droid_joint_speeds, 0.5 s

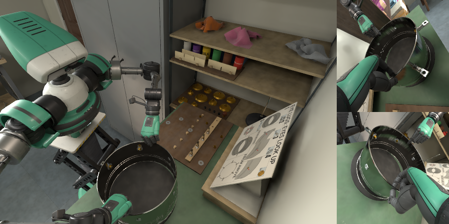R joints 86 78 -79 95 123 -78 -79, 441 -328 150, 13 0 -99, -3 100 0, 0, tips 17 38 106, 19 52 109, 7 45 62, -10 43 56, -22 41 51. L joints 81 36 -72 109 88 -66 -22, 428 -24 171, 18 1 -98, -3 100 1, 0, tips 15 -42 124, 17 -53 125, 7 -45 63, -10 -43 56, -22 -42 51. Torso joints 344. Base. Camera 664 -485 833, -24 70 -68, 95 32 0

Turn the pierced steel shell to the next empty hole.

[0.14, -0.57, -0.12, -0.71, 0.05, -0.45, -0.62, 1.00, 0.000, 0.000, 0.000, 0.000, 0.000, 0.000, 0.000, 0.000, 0.000, 0.000, 0.000, 0.000, 0.000, 0.000, 0.000, 0.08, 0.02, -0.11, 0.50, -0.60, -0.10, 1.20, 1.00, 0.000, 0.000, 0.000, 0.000, 0.000, 0.000, 0.000, 0.000, 0.000, 0.000, 0.000, 0.000, 0.000, 0.000, 0.000, 0.000, 0.000, 0.000, 0.000]
